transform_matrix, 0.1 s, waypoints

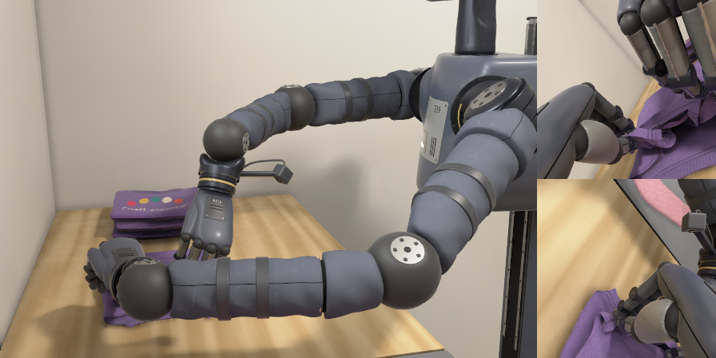R 537 240 849, 30 -19 -94, -6 97 -21, 0, tips 13 42 124, 22 48 125, 4 51 127, -13 47 122, -28 49 109. L 664 260 850, 33 -58 -74, -27 69 -67, 0, tips 14 -40 125, 21 -52 126, 3 -51 127, -13 -47 121, -27 -49 109. Base. Camera 447 1150 1226, -1 -97 -23, -100 2 -2
right matrix: -0.953 -0.064 0.296 0.537 -0.123 0.975 -0.185 0.240 -0.277 -0.213 -0.937 0.849; gripper: 0.000; thumb: 0.013 0.042 0.124; index: 0.022 0.048 0.125; middle: 0.004 0.051 0.127; ring: -0.013 0.047 0.122; little: -0.028 0.049 0.109
left matrix: -0.905 -0.271 0.328 0.664 -0.420 0.695 -0.584 0.260 -0.069 -0.666 -0.742 0.850; gripper: 0.000; thumb: 0.014 -0.040 0.125; index: 0.021 -0.052 0.126; middle: 0.003 -0.051 0.127; ring: -0.013 -0.047 0.121; little: -0.027 -0.049 0.109
base: 0.000 0.000 0.000

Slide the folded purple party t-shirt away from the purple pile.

right matrix: -0.952 -0.065 0.298 0.536 -0.122 0.977 -0.176 0.241 -0.280 -0.204 -0.938 0.845; gripper: 0.001; thumb: 0.016 0.058 0.118; index: 0.020 0.039 0.122; middle: 0.005 0.043 0.123
left matrix: -0.905 -0.272 0.327 0.664 -0.419 0.701 -0.576 0.261 -0.072 -0.659 -0.749 0.845; thumb: 0.016 -0.058 0.119; index: 0.020 -0.043 0.123; middle: 0.004 -0.043 0.123; ring: -0.013 -0.048 0.121; little: -0.027 -0.050 0.109
base: 0.000 0.000 0.001
